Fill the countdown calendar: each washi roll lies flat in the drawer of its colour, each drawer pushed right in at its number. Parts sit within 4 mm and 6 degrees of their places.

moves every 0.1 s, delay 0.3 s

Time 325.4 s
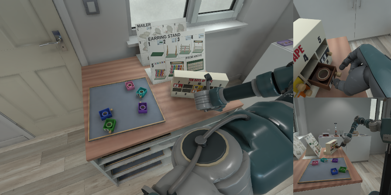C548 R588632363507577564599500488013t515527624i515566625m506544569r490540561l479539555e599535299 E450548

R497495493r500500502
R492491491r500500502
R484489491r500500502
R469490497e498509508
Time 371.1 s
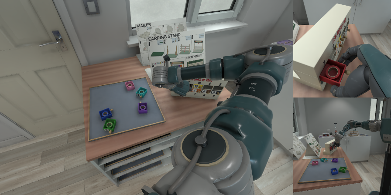C548 R545623375506587549599500488055t515512624i524581626m507582625r490542559l478541553e583550322 E450548

R502487499499502502500r500500502
R507489499497504507500e510496490
R513493499496506511500r500499501l501500501
R516497499495508513500r500499501
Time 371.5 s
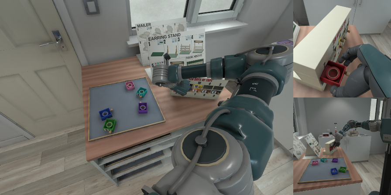C548 R545621375506587549599500488055t515511624i524581626m506582625r490541564l478539558e584549322 E450548

R515501500495508512500l500500501
R511504501497505508500r500500501
R508508502498502504500
R506510502499501502500
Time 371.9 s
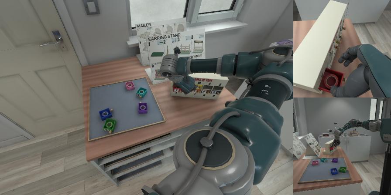C548 R550619376497590543596514478055t515511624i524581626m506582625r490540565l479539559e589547317 E450548

R505510503
R504509503
R502506504
R501502504
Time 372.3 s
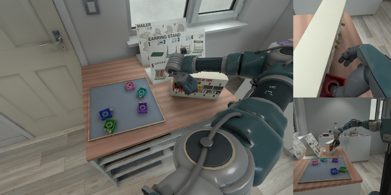C548 R553622377493591541595519474055t515511624i524581626m506582625r490540566l478539560e591546314 E450548

R501499503
hold
R498495498
R495489494
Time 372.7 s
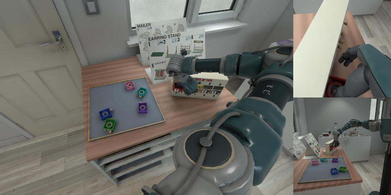C548 R554625379493591541595519474055t515511624i524581626m506582625r490540566l478539560e590546315 E450548

R491485491501499499500
R486485490502498497500
R479489488502497494500
R472494486503495491500
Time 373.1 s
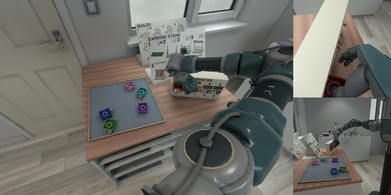C548 R553622378493591541595519474055t515511624i524581626m506582625r490540566l478539560e590546315 E450548

R468497486504494489500
R469498486505493489500
R474498488504494491500
R483498491503496494500
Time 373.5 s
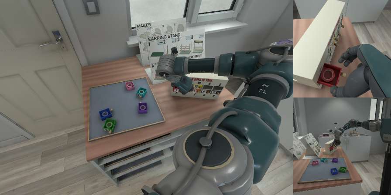C548 R544618373499590545597511480055t515511624i524581626m506582625r490540566l478539560e587547318 E450548

R491499494
hold
R499499498
R500499499
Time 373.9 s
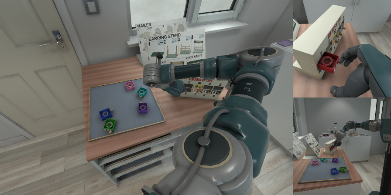C548 R535617369506587549599500488055t515511624i524581626m506582625r490540566l478539560e581552325 E450548

hold
R496499503500501500500t500496500i500505500m500504500
R488499511499504501500
R477498522498507503500
R468496532497510504500
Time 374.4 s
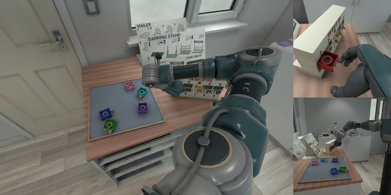C548 R534617369506587549599500488055t515511624i524581626m506582625r490540566l478539560e580553326 E450548

R464496537496512505500m500501500e460514524
R463496537497513506500e455509523
R464495536498513506500e454505520
R466495534498512506500e453504517
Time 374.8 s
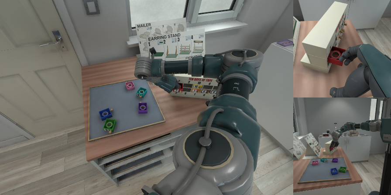C548 R526616378508588546598503478063t515508624i524586626m506585625r490540566l478539560e570558332 E450548

R476493526499513507500e465500511
R492489513499514508500e484494505
R508485501499515508500e503488500
R517484494499516509500e514487497
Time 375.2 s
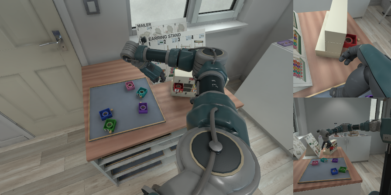C548 R511615393508591540591509460064t515507624i524586626m506586625r490540566l478539560e551561341 E450548

R519485492500516509500e519489495
R519486491500516508500
R519488491501516508500
R520489490501516508500
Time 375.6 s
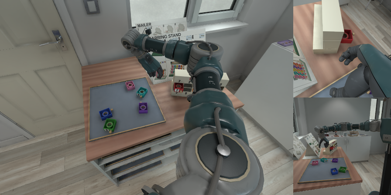C548 R512610396506593537579518441064t515507624i524586626m506586625r490540566l478539560e550556341 E450548

R521491490501517508500
R521493490502517508500
R521496490503516508500
R521497489503516508500
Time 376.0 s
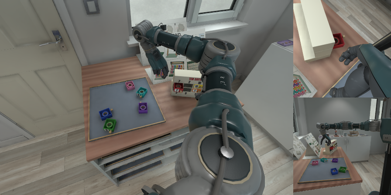C548 R520605393504593537560527425064t515507624i524586626m506586625r490540566l478539560e559554338 E450548

R521500489503516507500
R520502489504516507500
R520504490505516507500
R520506490505516506500
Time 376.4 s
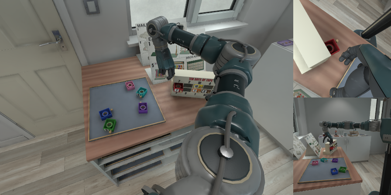C548 R528603389502592539537536414064t515507624i524586626m506586625r490540566l478539560e570553333 E450548

R519508490505516506500
R517509491505516506500
R514508492505514505500
R510506494503509503500
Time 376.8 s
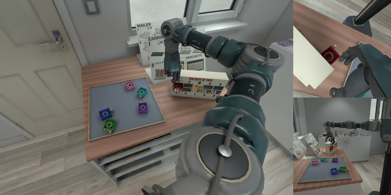C548 R537605386503589545512544411064t515507624i524586626m506586625r490540566l478539560e580553325 E450548

R506503496502505502500
hold
R500500498
hold
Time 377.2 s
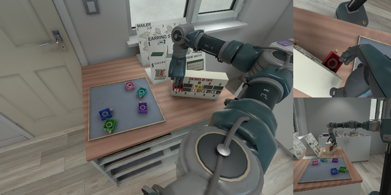C548 R543608384506587549492550414064t515507624i524586626m506586625r490540566l478539560e587552318 E450548

hold
R500502499
R500505498
R499506494
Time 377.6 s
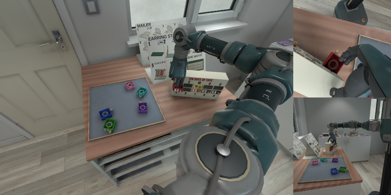C548 R543609383507586550490550414064t515507624i524586626m506586625r490540566l478539560e588551317 E450548

R499506491
R499505490501500500500
R499506490502500500500
R499508490505500499500t500503500
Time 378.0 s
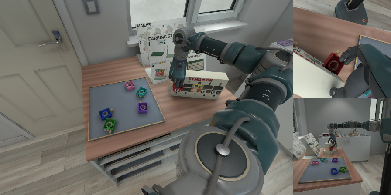C548 R543610382507586550490550414064t515507624i524586626m506586625r490540566l478539560e589551317 E450548

R499510491508500499500t500506500
R499512492510500499500t500510501
R499513492510500498500t500513501e508500490
R500510495508500498500t500517501e505503494
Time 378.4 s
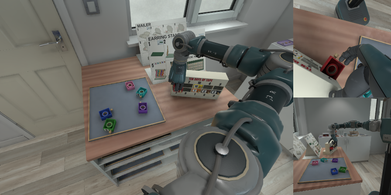C548 R543613379507584554490554416071t515500624i524586626m506586625r490540566l478539560e591551314 E450548

R500507498504500499500t500521500
R500505500501500500500t500524500
R500504500501500500500t500526500
R500503501502500499500t501527499i499499500
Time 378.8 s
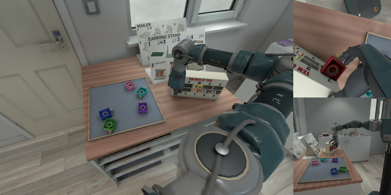C548 R543616379509574566491567426077t515495624i524586626m506586625r490540566l478539560e594551311 E450548

R501503501502500499500t501528498i499498500
R501503502503500499500t501529498i499496500m501497500
R501504502503499499500t500528497m501496500
R501504502504499499500t500527497i500495500m501495500
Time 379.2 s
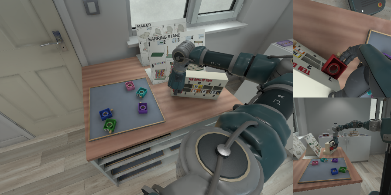C548 R543616380509571570491570429075t515498624i524589625m506588625r490540566l478539560e595551310 E450548

R501504502504500499500t500527497i500494500
R500504502504500499500t500526497m500494500
R500504502504500499500i500494500
R500504502504500499500t501525497
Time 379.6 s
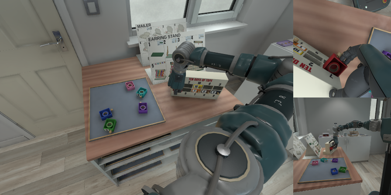C548 R543615381509567574492574434069t515505624i523588625m506589625r490540566l478539560e596551309 E450548

R501503502504500499500m500495499
Rm500495500
Rt501523498m500494500
hold
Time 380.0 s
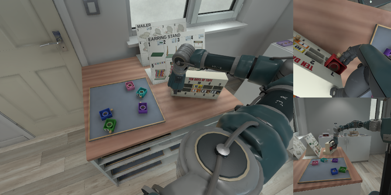C548 R543615382509562578492579439064t515508624i524586625m506587625r490540566l478539560e596551308 E450548

hold
R499502499498500499500t501522498
R499500499496500500500
R499498499494500500500t501521498m500494499
R500496499493500500500i500497501m500495499
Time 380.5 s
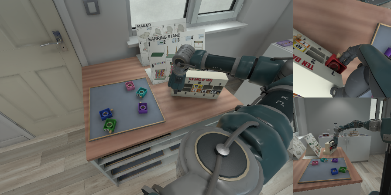C548 R543615383510560579492580440062t515509624i524586625m506587625r490540566l478539560e596550308 E450548

R500494499493500500500t501518499i500498501
R500493500493500501500t501513499i500497500m500497500
R500493503491499501500t501508499i500494499m500497500r500500498l501500499
R501494506490499501500t500497500i500497500r499500500
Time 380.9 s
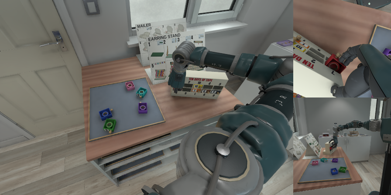C548 R543614382510565575492576435056t515513624i524584625m506583625r490540566l478539560e595551309 E450548

R501496505491499501500t500494500i500499500r500500501
R500499502494500501500t500493500r500500501
R499502496t500497500
R499506492500500500500l500500501
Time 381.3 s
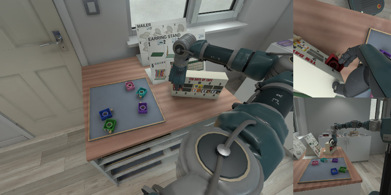C548 R544611383508574567492567426044t515520624i524579625m506580625r490540565l479539559e593551312 E450548

R500508491503500499500
R500509492506500499500
R499511493509500499500t500506500
R499513493511500498500t501509500
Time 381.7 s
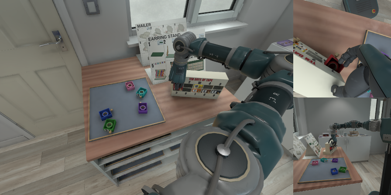C548 R544612383507577563491563423052t515512624i524579625m506579625r490540566l479539559e592551313 E450548

R500512495510500498500t501514500
R500510497508500499500t501518500
R500507498505500500500t501522500
R500505500503500500500t501525499
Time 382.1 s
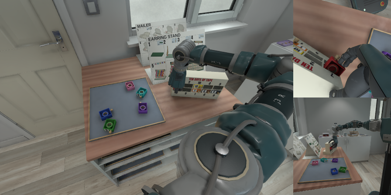C548 R543616381509569572493573432063t514502624i524579625m506579625r490540566l479539560e595550309 E450548

R500504501503500499500t502528499m500499501
R500503502505499499500t502530498
R500504503506500499500t502532497
R500504503506500499500t502532496i500498500
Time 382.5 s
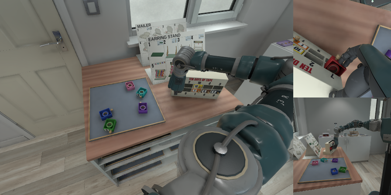C548 R544617382509561579493579439065t514500624i524580625m506581625r490540566l479539560e596549308 E450548

R500505503506500499500t502532496m499496500e502503498
R500505503507500499500t503533495i500497500
R500505502506500499500t503533495m499495500
R500505502505500499500t503533495i500497500
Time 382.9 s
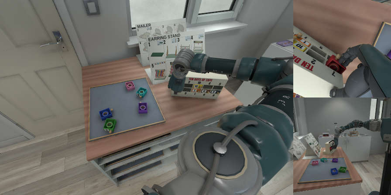C548 R544616383509554583494584446061t514506624i524581625m507582625r490540566l479539560e597549307 E450548

Rt503533494m500495500
Rt504533494i500497500m500494500
hold
hold
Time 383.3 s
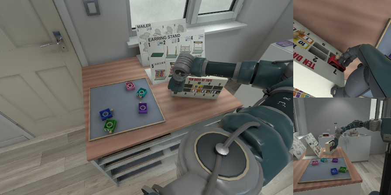C548 R544616384510547588495588454056t514510624i524580626m506581625r490540566l479539560e598550306 E450548

R500506500502500499500
R500506501505500499500m500493499
R500506501507501499500t504532493
R500506501508501499500
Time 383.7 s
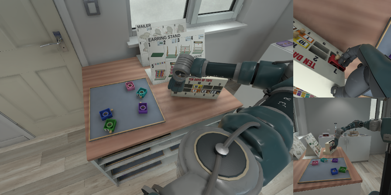C548 R544616385510546588495589455054t514511624i524579626m506581626r490540566l479539560e598550306 E450548

R500506501508500499500i499498499m499493499
R500506501508500499500m499493499
R500506500508500499500
R500506500507500499500
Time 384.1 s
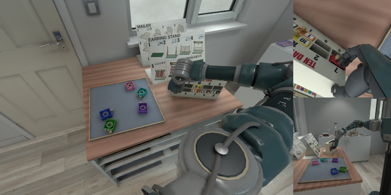C548 R544616385510537592496593463052t515513624i524579626m507581626r490540566l479539560e598550305 E450548

R500505500505500499500
R500504501t503529494i500500501
hold
Rt503528494i500501501m500494500
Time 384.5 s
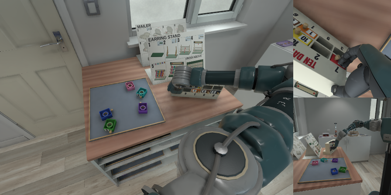C548 R544617386510527596498596474050t515514624i523578625m506579625r490540566l479539560e598550305 E450548

hold
R500504501500501500500t503527495
R500503501499501500500i500501500
R500501501498500500500t503526495
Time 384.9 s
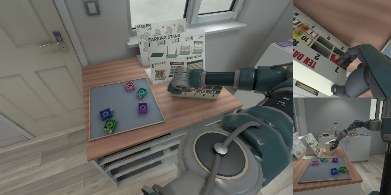C548 R544617386510525596498597475050t515514624i523578625m506579625r490540566l479539560e598550305 E450548

R500499500496500501500i500501500
R500497499494501501500
R500494497492501501500t502523496m500496500
R500492495490500501500t502520496
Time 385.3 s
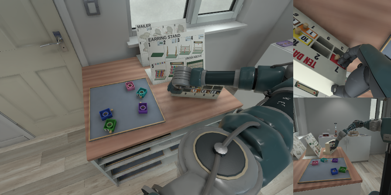C548 R544616386510527596498596473049t515515624i523579626m506579625r490540566l479539560e598550305 E450548

R499491491486500501500t502517497m500501500
R498490489483500502500t502513497m500504500
R497489489481500502500t502508498
R496490491482499501500t501501500m500503500
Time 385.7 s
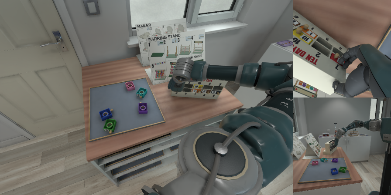C548 R544614385510538592496593463039t515523624i523579626m506575625r490540566l479539560e599549304 E450548

R490495495484495499500t499486503
R485501498486491497500t498483503i500499500
R481505501488488495500t498480502i500504500m500505500
R479507502489487493500t499487500
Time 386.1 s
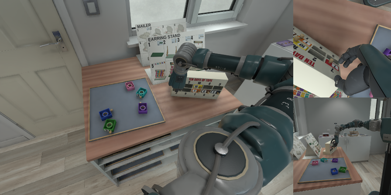C548 R543610380509560580495580440030t517534622i523579626m506579625r490540566l479539560e597549306 E450548

R478508503490486492500
R477509503490486492500
R477509503491486492500
R477509503491486491500
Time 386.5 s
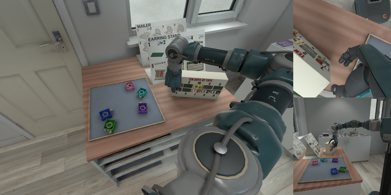C548 R536613380502573568510567427055t515512625i523582626m506583625r490540566l479539560e591550315 E450548

R477509502492487490500
R476509502492487490500
R476509502493487489500
R476509502494487488500
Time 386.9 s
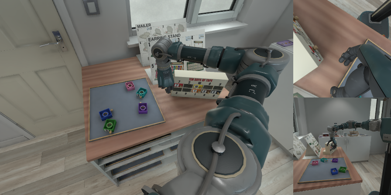C548 R526617381498582557534554423059t515510624i523583626m506584625r490540566l479539560e580553326 E450548

R475510502494487488500
R475510502495487488500
R474510502496487487500
R474511502497487487500
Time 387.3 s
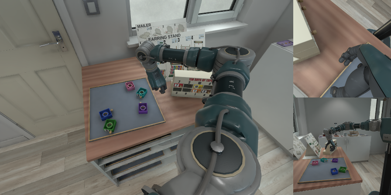C548 R516621382502588547556538426059t515510624i523583626m506584625r490540566l479539560e566557335 E450548

R473511502497487487500
R473512501498487486500
R472512501499488486500e456502507
R474511501500489488500e456497506
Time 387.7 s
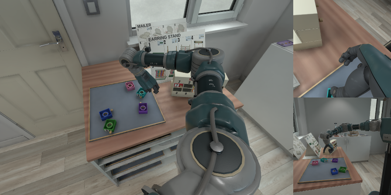C548 R506626383510590542574521437059t515510624i523583626m506584625r490540566l479539560e550561341 E450548

R480506501501491491500e467497503
R488504499501494494500e479499501
R496502499501497497500
R499500499
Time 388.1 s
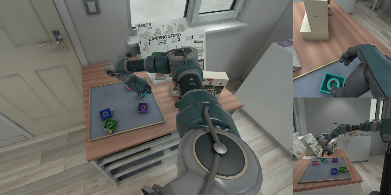C548 R495631384520588542587504451059t515510624i523583626m506584625r490540566l479539560e532562344 E450548

hold
R500499498
hold
hold
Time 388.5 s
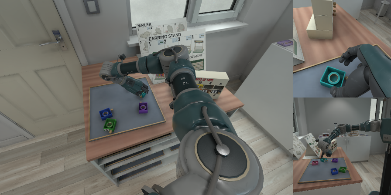C548 R492632385522587545590499456059t515510624i523583626m506584625r490540566l479539560e527562344 E450548

R501499498
hold
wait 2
R500502499
R500505499e496500500
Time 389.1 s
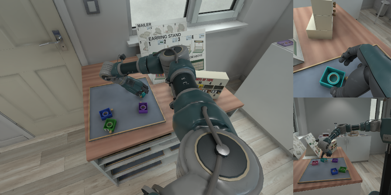C548 R492631384522587545590500456059t515510624i523583626m506584625r490540566l479539560e527562344 E450548

R500510498e493497500
R500514498
R500517499
R500517499t500504500i500498500m500497500
R500512499t500506500i500492500m500491500
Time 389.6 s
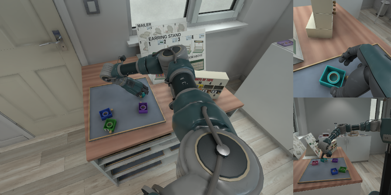C548 R492634384522587545590500456059t515510624i523583626m506584625r490540566l479539560e526561344 E450548

R500507498t500506500i500489500m500489500
R500503498t500505500i500495500m500495500
R500500498500500500500t499500500
Rt500508499i500496499m500497499r500500499l500500499
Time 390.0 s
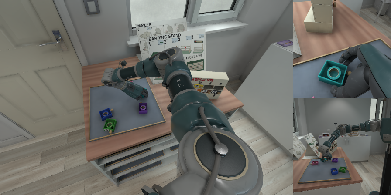C548 R492641385522587545590500456052t515513624i523580626m506580625r490540566l479539560e523564344 E450548

Rt501517497i499492498m500492497r500500497l500500497
Rt501522496i499489498m500490497l501500497
Rr500500497l501501497
Rt501522496i499488498m499489497r500500497l501501497
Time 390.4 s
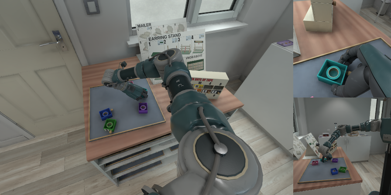C548 R492642384523587545590499456045t515516624i524575625m506575625r490540566l479539559e523564344 E450548

Rr500500497
R500499499r500500497l500500498
R500495499
R500489499r500501497l500500498
R500479499
